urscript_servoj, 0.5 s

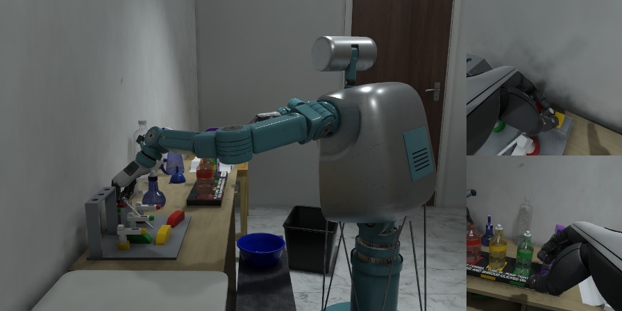R joints 66 26 -46 118 54 -60 47, 515 42 950, -4 64 -77, 82 47 34, 32, tips 15 24 124, 21 70 125, 4 71 125. L joints 46 82 -32 83 52 -68 108, 535 658 832, 45 -12 -89, 5 -99 16, 8, tips 15 -30 125, 16 -63 126, 6 -43 74. Torso joints 169. Base. Camera -570 1292 1225, 68 -70 -21, -72 -70 -2
servoj([1.1597, 0.4480, -0.7976, 2.0626, 0.9474, -1.0517, 0.8148]) # right
rq_move(171) # right
set_thumb([0.015, 0.024, 0.124]) # right
set_index([0.021, 0.070, 0.125]) # right
set_middle([0.004, 0.071, 0.125]) # right
servoj([0.7985, 1.4336, -0.5658, 1.4570, 0.9062, -1.1829, 1.8882]) # left
rq_move(235) # left
set_thumb([0.015, -0.030, 0.125]) # left
set_index([0.016, -0.063, 0.126]) # left
set_middle([0.006, -0.043, 0.074]) # left
set_torso([0.169])
set_base([0.000, 0.000, 0.0000])

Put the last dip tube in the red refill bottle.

set_thumb([0.015, 0.023, 0.124]) # right
servoj([0.7989, 1.4336, -0.5657, 1.4567, 0.9063, -1.1837, 1.8872]) # left
rq_move(254) # left
set_thumb([0.015, -0.037, 0.124]) # left
set_index([0.016, -0.057, 0.125]) # left
set_base([0.000, 0.000, -0.0002])
